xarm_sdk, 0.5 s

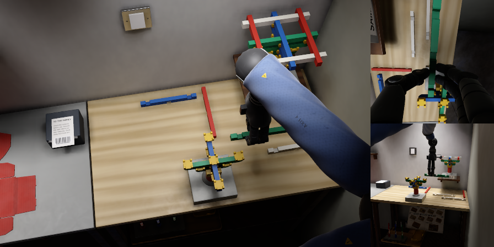R 759 -300 232, -5 -3 -100, -89 -45 6, 10, tips 0 -17 176, 15 16 178, -15 16 178. Base. Camera 169 -286 1343, 44 15 -88, 30 -95 -1
arm.set_servo_cartesian([759.1, -300.4, 231.9, 176.8, -0.5, -63.3])
arm.set_gripper_position(56)
arm.move_thumb(0.0, -16.6, 176.0)
arm.move_index(15.2, 16.0, 178.0)
arm.move_middle(-15.2, 15.9, 177.7)
base.move(0.0, 0.0, 0.0)

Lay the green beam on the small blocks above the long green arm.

arm.set_servo_cartesian([734.8, -264.4, 260.3, 176.6, -0.3, -63.3])
arm.set_gripper_position(0)
arm.move_thumb(0.0, -6.0, 171.6)
arm.move_index(15.2, 7.4, 175.1)
arm.move_middle(-15.2, 7.5, 174.9)
